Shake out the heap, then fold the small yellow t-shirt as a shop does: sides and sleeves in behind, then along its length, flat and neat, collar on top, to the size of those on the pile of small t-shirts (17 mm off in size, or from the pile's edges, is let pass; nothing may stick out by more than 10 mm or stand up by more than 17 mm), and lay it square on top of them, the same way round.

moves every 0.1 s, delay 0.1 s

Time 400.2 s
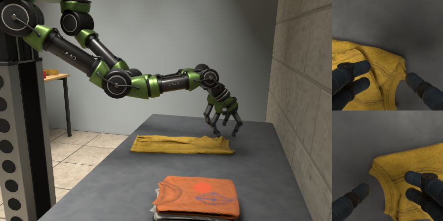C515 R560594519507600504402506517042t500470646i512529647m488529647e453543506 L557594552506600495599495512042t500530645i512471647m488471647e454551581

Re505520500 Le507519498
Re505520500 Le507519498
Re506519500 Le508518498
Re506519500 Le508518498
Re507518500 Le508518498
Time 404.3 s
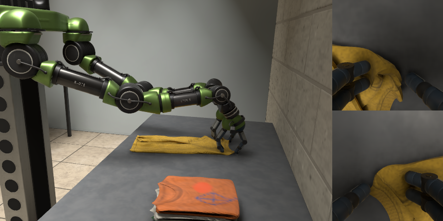C515 R564612519494600507401493516042t500470646i512529647m488529647e464556506 L564612549493600495599507509042t500530645i512471647m488471647e468565577

R495501500t500506499i500495499m500496499 L496501500t500495499i500504499m500504499
R494501500t500510498i500493499m500493499 L495501500t500492498i500507498m500507498
R494501500t500510497i500492498m500492498 L495501500i500505499
R494500500t500508498i500493499m500493499 L495500500t500493499i500506500m500507499
R494500500t500506499i500494499m500494499 L495499500t500494499i500506500
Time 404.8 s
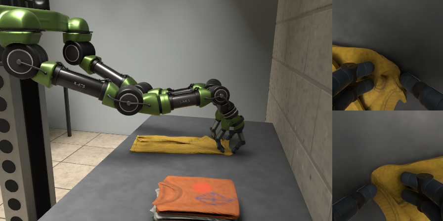C515 R563612519494600507401493516025t500480643i512522645m488522645e463558506 L562612549493600495599507509029t500523644i512476645m488477645e467566577

R494499501i500495500m500495500 L495499500t500495499m500505499
R495499501t500504500i500495500m500496500 L495499500t500495499i500505499m500505499
R495499501t500504500i500495500m500496500 L495499500i500505500m500505500
R495499500t500504499i500495499m500496499 L495499500t500496500m500504500
R495499500t500504499i500496499m500496499 L495500500t500497500i500504500m500504500
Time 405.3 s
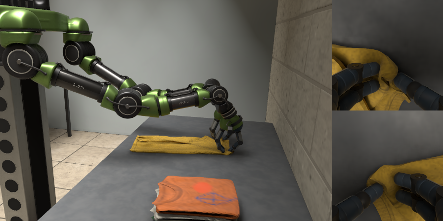C515 R562612519494600507401493516012t500487643i512515645m488516645e462561506 L561612549493600495599507509015t500515642i512483645m488484645e466568577

R495499500i500496499m500496499 L495500500t500496500i500504500m500504500
R495499500i500497500m500497500 L495499500i500504499
R495499501t500502500 L495499500t500496499m500504499
R495499501t500502500i500498500m500498500 L495499500t500496499i500503499
R494500501t500503500i500497500m500497500 L495499500m500503499
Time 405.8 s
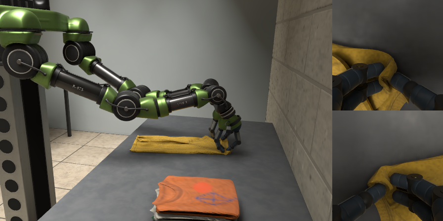C515 R560612519494600507401493516005t500489642i512511645m488512644e461563506 L560612548493600495599507509006t500511642i512488644m488489644e465570578

R494500500 L495499500i500503500m500503500
R494500500t500503499 Lt500498500
Rt500504499i500497499m500497499 L496500500
Lt500497499i500503499m500503499
Ri500497500 L498500500t500496499m500503499
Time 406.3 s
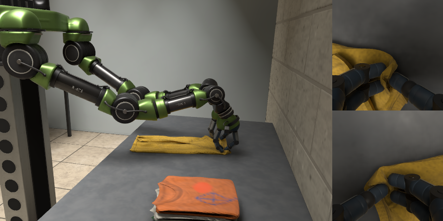C515 R559612519494600507401493516000t500492642i512509644m488509644e460565506 L558612548493600495599507509003t500510643i512490645m488490645e464572578

Ri500498500m500498500
R499499500t500502500i500498500
Rm500497500 Lm500503499
Rt500503499i500498499 Li500503500
Rt500503499i500497499m500497499
Rm500497499 L499499500
R499498500 L499497500t500496499i500503499m500504499
R499495500 L499495500
R498492500 L499492500
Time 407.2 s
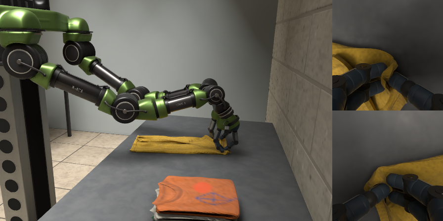C515 R559612519494600507401493516000t500494642i512507644m488507645e460565506 L558612548493600495599507509001t500509643i512491645m488491645e464572578

R498488500t500503499 L498488500i500504499m500504499
R497485500 L497485500t500495498
R496482500 L496483500
R496481500m500498499 L496482500500500499500m500504499
R495481500500500499500i500496499 L495481501
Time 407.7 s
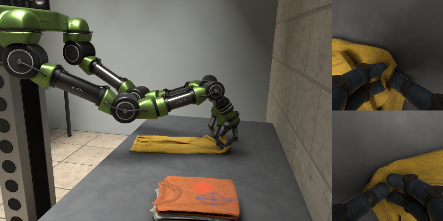C515 R558607519494600507401493516000t500494643i512507645m488507644e460565506 L558607548493600495599507509000t500509643i512491645m488492645e464571577

R494481500 L494481501500500498500
R493482500499500498500t500503499 L493482501
R492483500m500498500 L493483500
R492485500 L493485500500500499500
R494488500500500499500t500504499 L494487500500500499500
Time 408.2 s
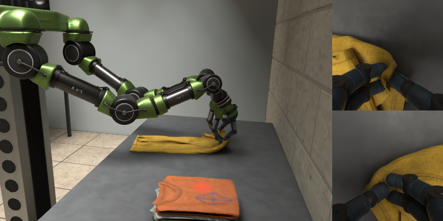C515 R556600519496600506401495516000t500494643i512507645m488506645e459567506 L556600549495600495599505509000t500509643i512491645m488492645e463572577

R495491500m500497499 L495490500
R496494500i500496499
Rt500504498
Ri500495498m500497499
hold
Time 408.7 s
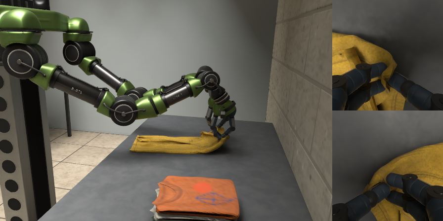C515 R555597519497600506401496516000t500494643i512507645m488506645e458568506 L555598549496600495600504509000t500509643i512491645m488492645e463573577

R499499500
Rt500505498
hold
L499499500500500499500
R499500500t500504498
R502503500500500501500t500502499i500497499m500499500
R504506500500500502500t500495501i500503500m500505501
R506506499t500491502i500507501m500508502
R506505499500500502500t500491502
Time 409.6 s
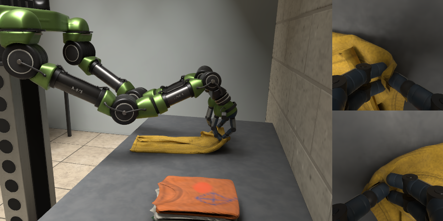C515 R556599519495600506401494516000t500492644i512508645m488508645e459567506 L555597548497600495600504509000t500509643i512491645m488492645e463573577

R506504499t500491501i500508501m500508501
R506502499t500495501
R505502499t500494500i500506500m500507500
R505502499t500496500m500504500
R505501499t500494500i500506500m500506500
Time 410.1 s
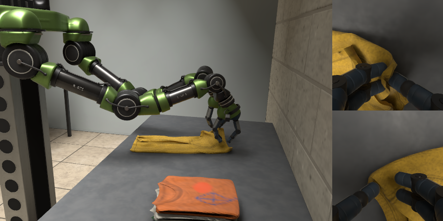C515 R559600519493600506402493516020t500481645i512518646m488518647e461562506 L555598548497600495600504509000t500509643i512491645m488492645e463573577

R505500499m500504500
R504500499t500494500i500506500m500506500
R504500500t500496500
R504500500t500494500i500506500m500506500
R504500499t500496500
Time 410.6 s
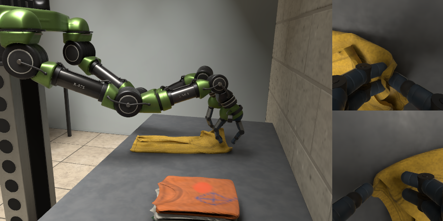C515 R561601519494600506402493516035t500473645i512525646m488525647e463559506 L555598548497600495600504509000t500509643i512491645m488492645e463573577

R504500499t500494500i500506500m500506500
R504500499
hold
hold
Ri500501500
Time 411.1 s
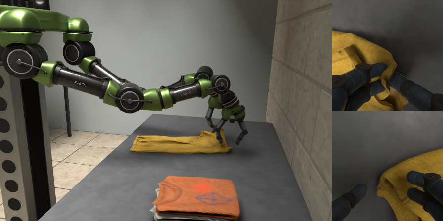C515 R563601518494600506402493516048t500467645i512532646m488532647e464556506 L555598548497600495600504509000t500509643i512491645m488492645e463573577

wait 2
R498502500503502501500t500501500i500499500
R497505500505504502500i500499500m500499500
R497508500507506502500t500504499i500497499m500497499
R497510500507507502500t500501500i500498500m500498500
R497511501506506502500t500503500i500498500m500498500
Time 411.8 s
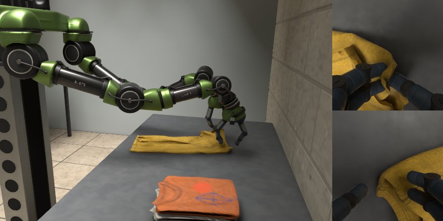C515 R563603519492599510402491519046t500468645i512531646m488531647e464555505 L555598548497600495600504509000t500509643i512491645m488492645e463573577

R497512502t500499500i500501500m500501500
R498514505503503501500t500500501i500500501m500500501
R498515507m500500501
R498515508t500504500i500497500m500497500
R497513507m500496500
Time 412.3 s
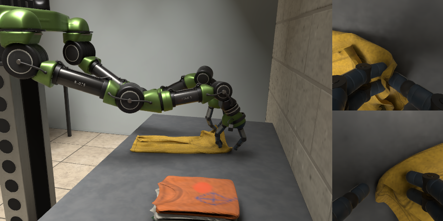C515 R563608520491598517404487524044t500469646i512530647m488530647e465555505 L555598548497600495600504509000t500509643i512491645m488492645e463573577

R495510504500500501500t500503499m500497499
R494506502t500506498i500495499m500495498
R493503501t500505500i500495500m500495500
R493502501500500501500t500503501
R494502501t500498501i500501500m500501500
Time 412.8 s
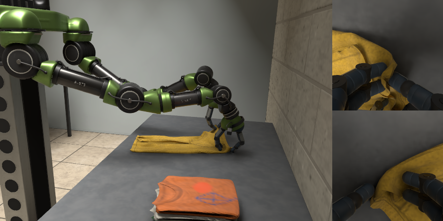C515 R562612522491598517404487524031t500476644i512525646m488524646e464555505 L555597548497600495600504509000t500509643i512491645m488492645e463573577

Rt500503499i500497499m500497499
Rt500508498i500494499m500494499
Rt500510498i500492499m500493499
hold
Rm500496499
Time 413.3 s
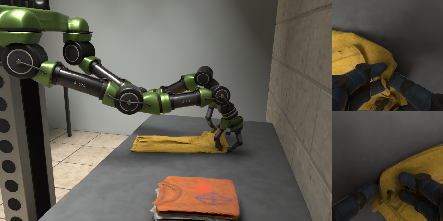C515 R561612522490598517404486524020t500483643i512520645m488519646e464557505 L555598548497600495600504509000t500509643i512491645m488492645e463573577

Rt500500501m500498500
Rt500498501i500499500m500500501
Ri500500501
Rt500498501
R497500500t500497501m500501500
R496500500t500497502
R495500500t500500501m500498500
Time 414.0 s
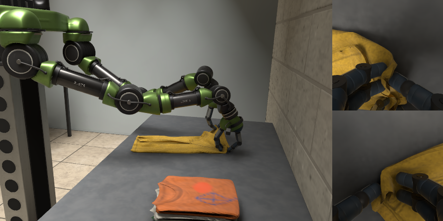C515 R561612522490598517404486524017t500484644i512518646m488517646e464557505 L555597548497600495600504509000t500509643i512491645m488492645e463573577

R495500500t500503499i500497499m500496499
R494501501t500507497i500494498m500493498
R494500501t500507497m500494498
R494499501
R495499501500500499500i500497500
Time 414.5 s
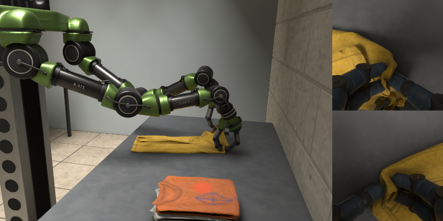C515 R560612522490598517404486524007t500489642i512514644m488512644e463559506 L555597548497600495600504509000t500509643i512491645m488492645e463573577

R494499501500500498500t500501500i500499500m500498500
R494499501499500497500t500498502i500501501m500501501
R494498501499500497500t500497502i500502501
R494498501499500497500t500499501i500501501m500500501
Ri500501501m500500501
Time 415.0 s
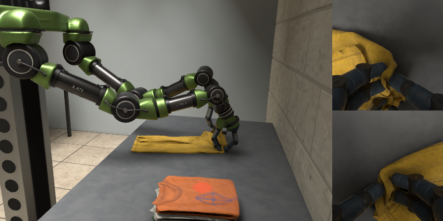C515 R558612523493598516404489524007t500488644i512513645m488512645e460564506 L555598548497600495600504509000t500509643i512491645m488492645e463573577

R497499501500500498500
hold
hold
Rt500501500
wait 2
R498497499i500499500m500499499
R498495499499499499500
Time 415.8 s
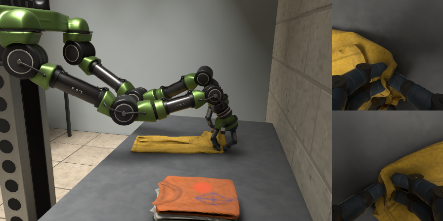C515 R558612523494599516403491524007t500488644i512513645m488512646e459567506 L555598548497600495600504509000t500509643i512491645m488492645e463573577

R498492499498498499500m500499500
R498489499
R498485499497497499500
R497483498497497499500t500501500
R497481498497497499500
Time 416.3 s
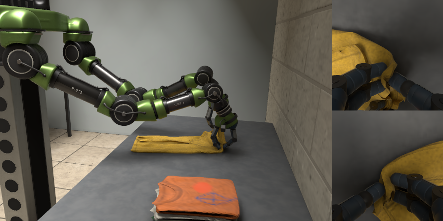C515 R557609522495599514403492522006t500488644i512512645m488511646e458567506 L555598548497600495600504509000t500509643i512491645m488492645e463573577

R496481497497497499500
R496481496497497499500m500499500
R495482496496497499500
R495483496496497499500t500501500
R494485497497497499500
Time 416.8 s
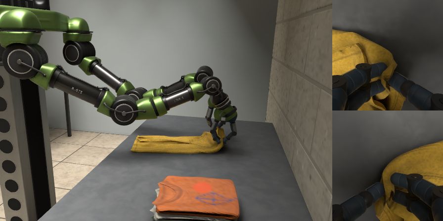C515 R557602521496599510402494519005t500489644i512512645m488510646e458567507 L555598548497600495600504509000t500509643i512491645m488492645e463573577

R495487497498497499500
R496491498
R497494498m500499500
Rt500501500
R498498500499500500500i500499500
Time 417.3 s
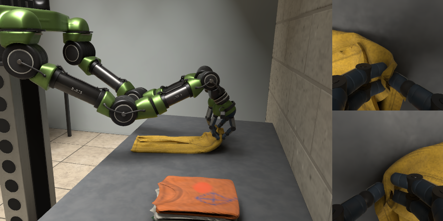C515 R555598520497600507401496515005t500489644i512512645m488510646e458568507 L555598548497600495600504509000t500509643i512491645m488492645e463573577

hold
Rm500499499
R499499500i500499500
hold
R498496499500500499500t500501500m500499500 L498496501
R496493498 L496493501500500499500
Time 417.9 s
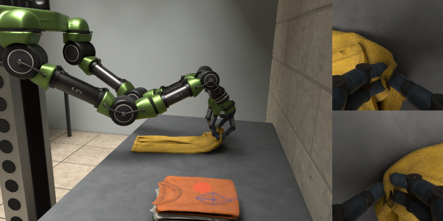C515 R555597520497600506401496516004t500490644i512511645m488510645e458568507 L555598548497600495600504509000t500509643i512491645m488492645e463573577

R493489498500500498500 L494489501
R490485497500500498500i500499500 L492485502500500498500
R487482496500500497500 L490481502500500497500
R485479496500500497500t500501499 L488479503501500497500
R484478496499500497500 L486478503501500497500
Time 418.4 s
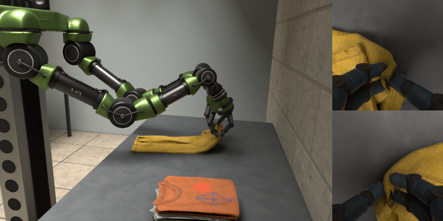C515 R552593519500600506401499515003t500490644i512511645m488510646e456571506 L553593549499600495600501509000t500509643i512491645m488492645e462575577

R482478497499500497500m500498500 L485478503501500497500
R482479498499500497500 L484479502500500497500
R481480498500500497500t500501500 L482480503500500497500
R480482499500500497500 L481481502500500496500
R479482499499500497500 L480482502
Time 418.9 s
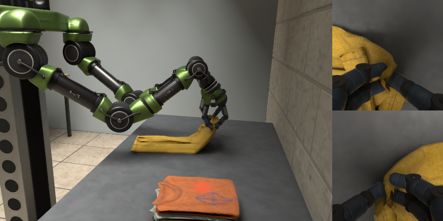C515 R547586518504600505401503516003t500490644i512511645m488509646e454575506 L548586550503600495600497509000t500509643i512491645m488492645e460577577

R477483500499500497500i500499500 L478483501501500496500
R476484500499500497500t500502500 L477485501501500497500
R477485501500500497500 L476486500501500497500
R478488501500500497500 L478488500500500497500
R482491502t500502499i500499500m500498499 L481491500
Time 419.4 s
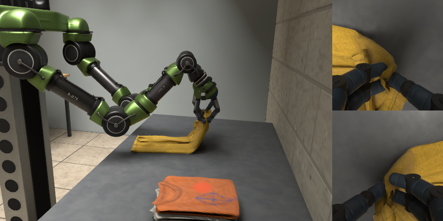C515 R539579518508600504402508516002t500491644i512510645m488509646e450579507 L540579551508600496599492509000t500509643i512491645m488492645e456581576

R486493501 L486493500
R491496501499500499500 L491495500500500499500
R495497500i500499500
hold
R499498500500500500500
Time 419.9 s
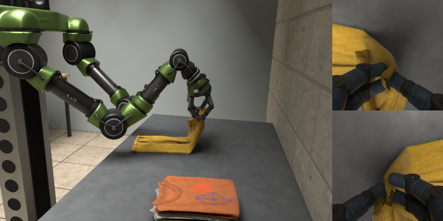C515 R534577518511599504402510515001t500491644i512510646m488509646e448582507 L535577551511599496599490509000t500509643i512491645m488492645e454583576

R499499500
hold
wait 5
L499500500
Re498497499 Le498497501
R499500500e496495499 Le496495502
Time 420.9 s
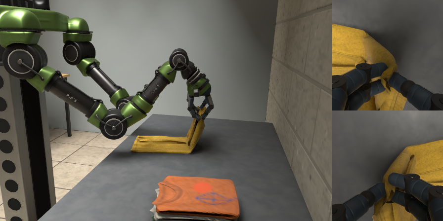C515 R534577518511599504402510515001t500491644i512509646m488509646e448582507 L535577551511599496599490509000t500509643i512491645m488492645e454583576

Re494493498 Le495492502
Re492492498 Le493491503
Re491490498 Le492489504
Re490488498 Le491487504
Re489486497 Le490486505
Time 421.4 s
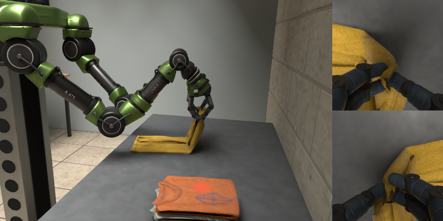C515 R534577518511599504402510515001t500491644i512509646m488509646e446579507 L535577550511599496599490509000t500509643i512491645m488492645e452581577

Re488485497 Le489484505
Re488483497 Le488483505
Re488482497 Le488482505
Re488482497 Le488482505
Re488482497 Le489481505
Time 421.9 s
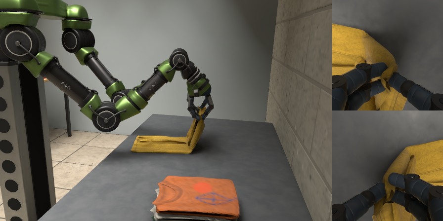C515 R534577518511599504402510515001t500491644i512509646m488509646e441573506 L535577550511599496599490509000t500509643i512491645m488492645e447575579

Re489481497 Le489481505
Re489481498 Le490480504
Re490482498 Le491481504
Re492483498 Le492483504
R499499500e493485498 Le493484503
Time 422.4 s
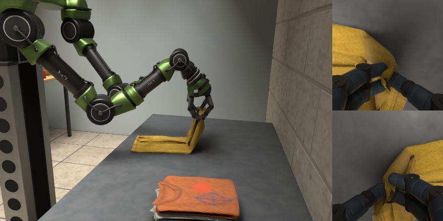C515 R534577518511599504402510515001t500491644i512509646m488509646e437566505 L535577550511599496599490509000t500509643i512491645m488492645e443568580

R499498500e494487499 Le495486502
Re496489499 L499498500e496488502
Le498491501
hold
hold
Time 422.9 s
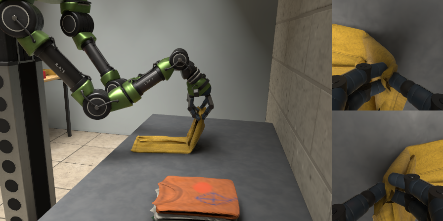C515 R534577518511599504402510515001t500491644i512509646m488509646e434561505 L535577550511599496599490509000t500509643i512491645m488492645e441563582

hold
hold
R496497500500500499500 L496497501
R492496501 L492496501500500499500
R487495501500500498500 L486495501500500498500
R482494501500500497500 L482494500501500497500
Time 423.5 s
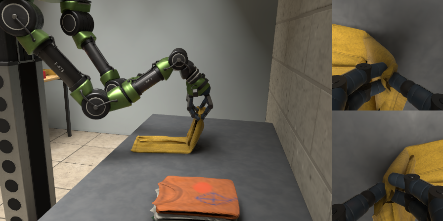C515 R533576518511599504402511515001t500491644i512509646m488509646e433562505 L534577551511599496599489509000t500509643i512491645m488492645e440563582

R478494501499500496500 L478493500501500497500
R474494501499500496500 L474494501501500496500
R473494501499500496500 L472494501500500496500
R472495501499500496500 L471495501500500496500
R471497501499500496500 L472496501500500496500
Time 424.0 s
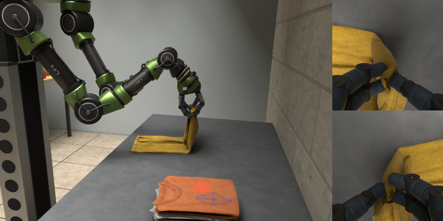C515 R524574519516599503402516515001t500491644i512509646m488509646e426566504 L525574551516599496598484509000t500509643i512491645m488492645e433567583

R471498501499499496500 L472497501501500496500
R472499501499499496500 L471499501501500496500
R472499501499500495500 L471500501501500495500
R471501501499500495500 L471501500500500495500
R471503501499500495500 L471503501500499495500
